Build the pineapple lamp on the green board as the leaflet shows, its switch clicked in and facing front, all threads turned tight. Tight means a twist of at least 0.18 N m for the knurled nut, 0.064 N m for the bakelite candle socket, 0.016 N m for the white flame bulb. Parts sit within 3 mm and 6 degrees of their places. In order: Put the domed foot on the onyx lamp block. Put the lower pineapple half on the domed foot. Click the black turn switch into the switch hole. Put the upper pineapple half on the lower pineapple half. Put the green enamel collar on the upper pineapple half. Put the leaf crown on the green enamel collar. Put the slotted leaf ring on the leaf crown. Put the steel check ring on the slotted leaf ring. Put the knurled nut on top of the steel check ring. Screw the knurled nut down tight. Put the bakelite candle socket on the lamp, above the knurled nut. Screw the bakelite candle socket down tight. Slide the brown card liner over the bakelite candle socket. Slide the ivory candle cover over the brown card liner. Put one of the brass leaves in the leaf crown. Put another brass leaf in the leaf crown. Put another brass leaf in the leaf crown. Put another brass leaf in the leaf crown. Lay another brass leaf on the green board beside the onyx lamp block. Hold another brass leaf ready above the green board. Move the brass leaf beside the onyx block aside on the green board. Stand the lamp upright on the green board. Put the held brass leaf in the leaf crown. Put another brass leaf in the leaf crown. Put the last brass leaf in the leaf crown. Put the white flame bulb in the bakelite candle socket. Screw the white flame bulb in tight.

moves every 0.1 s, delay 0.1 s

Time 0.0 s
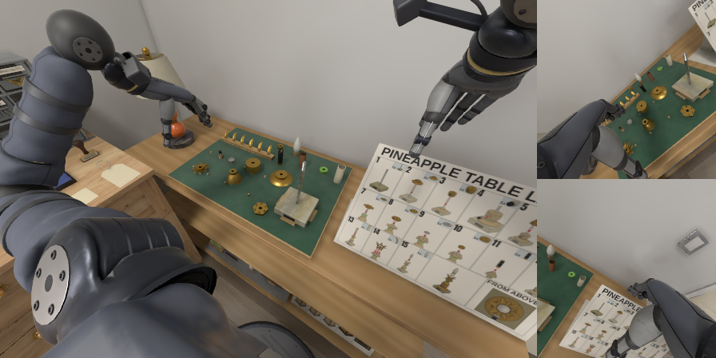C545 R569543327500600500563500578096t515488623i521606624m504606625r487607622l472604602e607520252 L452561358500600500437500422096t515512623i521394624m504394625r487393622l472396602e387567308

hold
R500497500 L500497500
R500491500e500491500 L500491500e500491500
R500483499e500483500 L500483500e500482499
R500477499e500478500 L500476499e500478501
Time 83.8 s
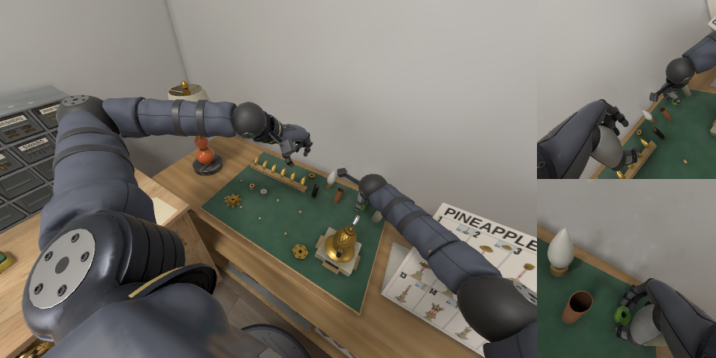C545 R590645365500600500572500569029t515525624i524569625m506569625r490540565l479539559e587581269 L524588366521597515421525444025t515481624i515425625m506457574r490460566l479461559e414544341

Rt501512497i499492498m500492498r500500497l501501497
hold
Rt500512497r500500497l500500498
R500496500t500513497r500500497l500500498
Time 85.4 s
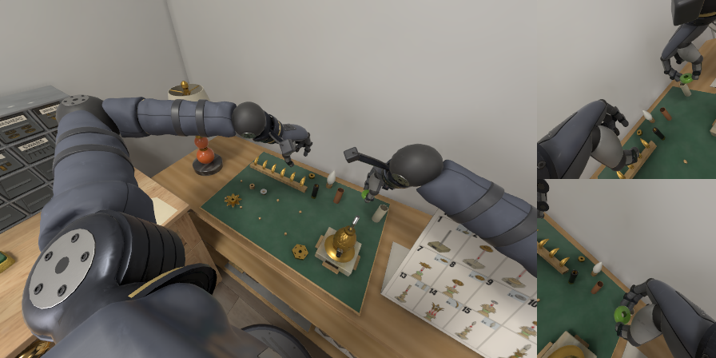C545 R573600342500600501544499590027t515526624i523568625m507568625r490543556l478541551e612563255 L524587366521597515421525444025t515481624i515425625m506457574r490460566l479461559e413544341

R472474464499491501500e507482494
R478487471499495500500e505484495 Le499497499
R485502480498497500500
R491510489
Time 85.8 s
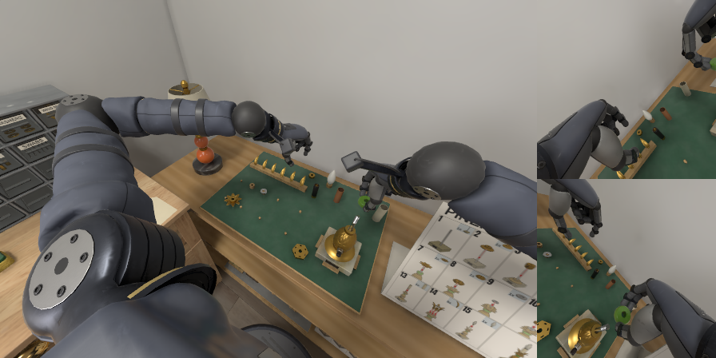C545 R559587324500600501529499596027t515526624i523568625m507568625r490543556l478541551e615556251 L524587366521597515421525444025t515481624i515425625m506457574r490460566l479461559e414543341

R497513496
R500510499
R500505500
hold
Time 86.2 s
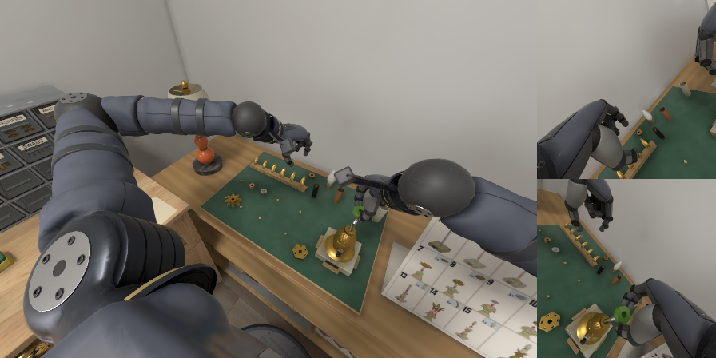C545 R557591321500600500528500596027t515526624i523568625m507568625r490543556l478541551e615559251 L524587366521597515421525444025t515481624i515425625m506457574r490460566l479461559e414543341

hold
hold
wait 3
R500501499
R500503499
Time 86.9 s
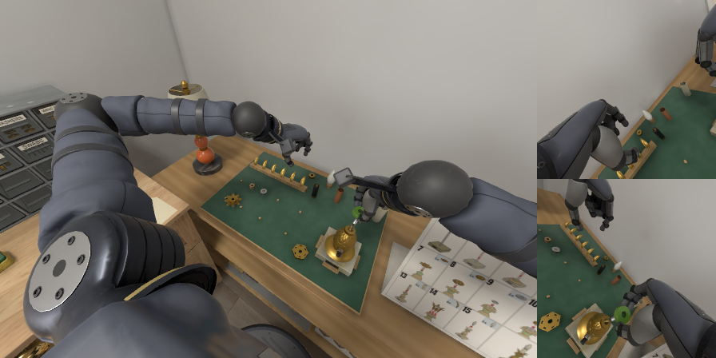C545 R557592321500600499528501596027t515526624i523568625m507568625r490543556l478541551e615559251 L524587366521597515421525444025t515481624i515425625m506457574r490460566l479461559e414543341

R501504499
R501505499
R500506500
R500506500
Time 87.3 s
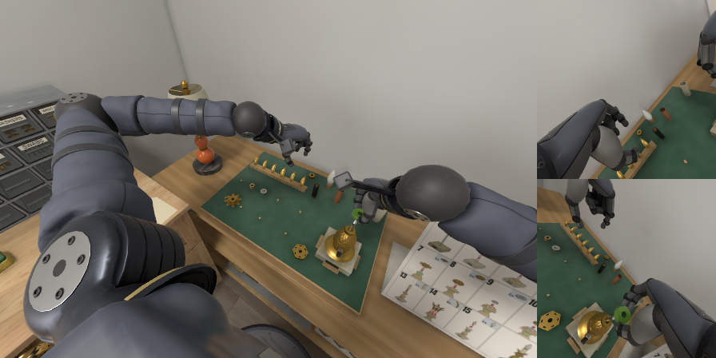C545 R557593321500600499528501596027t515526624i523568625m507568625r490543556l478541551e615560250 L524587366521597515421525444025t515481624i515425625m506457574r490460566l479461559e414543341

R500505500
hold
hold
hold
R500504500
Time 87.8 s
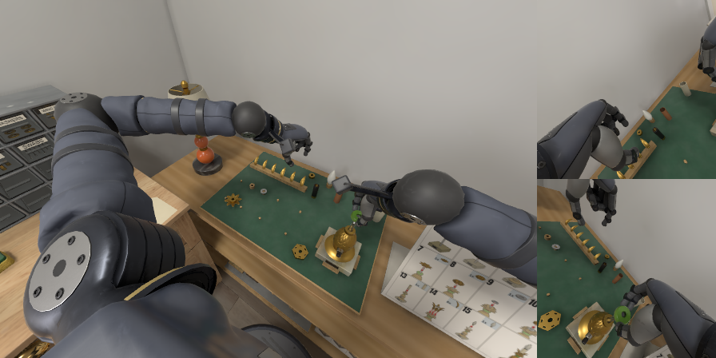C545 R557596321500600499528501596027t515526624i523568625m507568625r490543556l478541551e615561250 L524587366521597515421525444025t515481624i515425625m506457574r490460566l479461559e414543341

R500510500
R500518499
R500524499t501514496i500494499
R500524500
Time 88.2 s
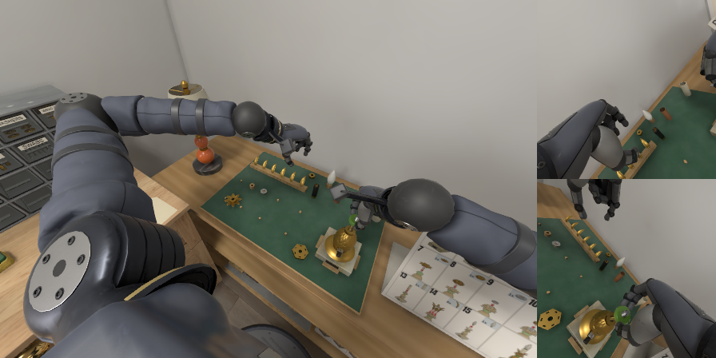C545 R557601321500600499528501596027t515526624i524568625m507568625r490543556l478541551e615564249 L524587366521597515421526444025t515481624i515425625m506457574r490460566l479461559e414543341

R500520500
R500514500e500504498
R500509500
hold
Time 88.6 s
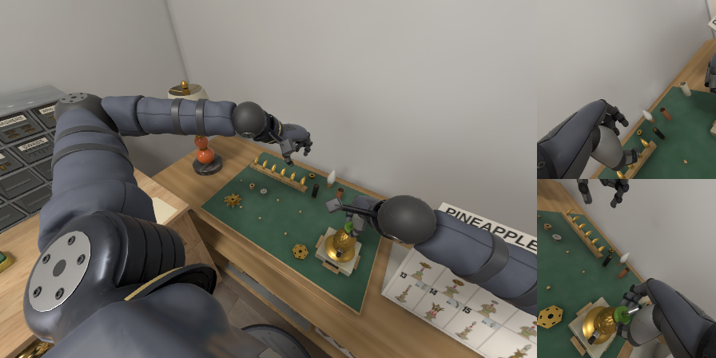C545 R557609321500600499528501596027t515526624i524568625m507569625r490543556l478541551e615568248 L524587366521597515421525444025t515481624i515425625m506457574r490460566l479461559e414543341

hold
hold
Rt500507499i499497500m499496499 L494504501t500509500i500491500
Rt500501500i500499500m500499500 L486509502t500511500i500490500
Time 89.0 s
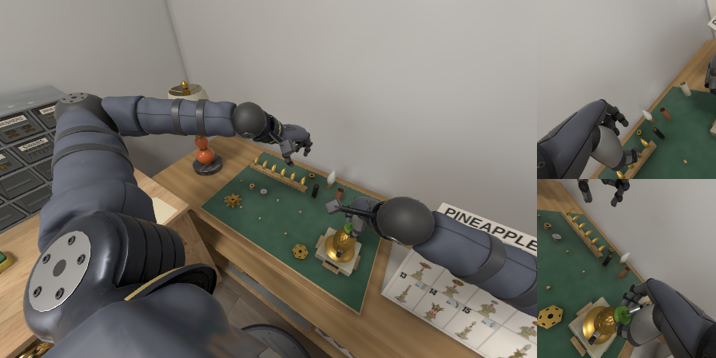C545 R557610321500600499528501596027t515526624i524568625m507569625r490543556l478541551e615569248 L524588366521597515421526444025t515481624i515425625m506457574r490460566l479461559e414543341

Rt500499500i500501500m500502500 L474518503499500501500
Rt500498500i500503500m501503500 L463525504498501503500
R499493499t500497500i500504500m500504500 L455531505497503505500
R500484499t500492500i500508500m500507500r500499502l500499502 L450534506496503506500
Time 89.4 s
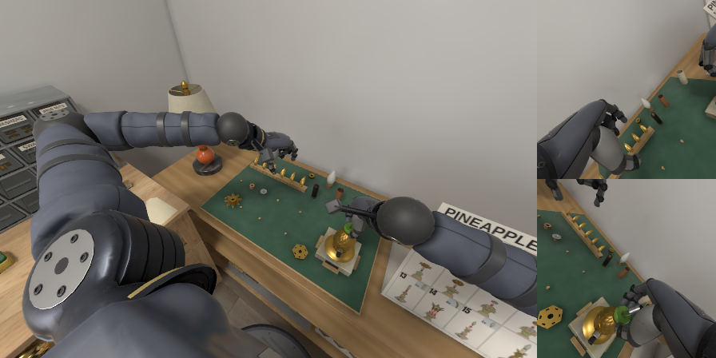C545 R557610321500600499528501596032t515524624i524571625m507571625r490543556l478541551e615568248 L511596368518598513420522444040t515492624i515415625m506457574r490460566l479461559e405549334

R500469500i500506500r500496503l500499504 L448535506496503506500
R501459500r500499505l500499503 L448536506496503507500
R506456497503498500500r500499503l501499505 L449536507495503507500
R515460493506496499500r500501505 L450536507495503507500e486509477
